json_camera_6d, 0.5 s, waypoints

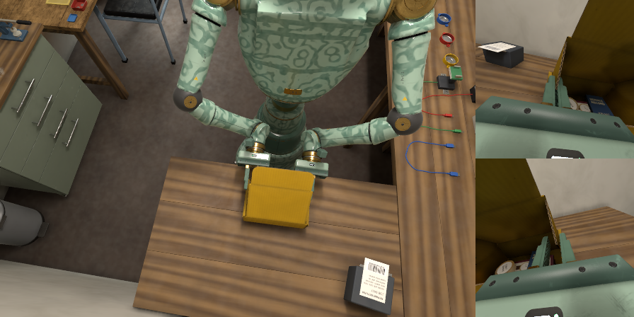R 44 98 969, -14 95 -28, -99 -12 7, 20. L 240 129 952, -16 95 -27, -99 -13 10, 2. Base. Camera 1893, -3 -37 -93
{"right": {"position": [0.044, 0.098, 0.969], "rotation": [-0.036, -0.285, -0.958, -0.990, -0.123, 0.074], "gripper": 0.020}, "left": {"position": [0.240, 0.129, 0.952], "rotation": [-0.063, -0.285, -0.957, -0.986, -0.133, 0.104], "gripper": 0.002}, "base": [0.000, 0.000, 0.000]}

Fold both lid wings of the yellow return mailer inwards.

{"right": {"position": [0.043, 0.064, 0.976], "rotation": [-0.177, -0.215, -0.960, -0.968, -0.138, 0.209], "gripper": 0.020}, "left": {"position": [0.240, 0.129, 0.952], "rotation": [-0.059, -0.288, -0.956, -0.986, -0.132, 0.101], "gripper": 0.000}, "base": [0.000, 0.000, 0.000]}
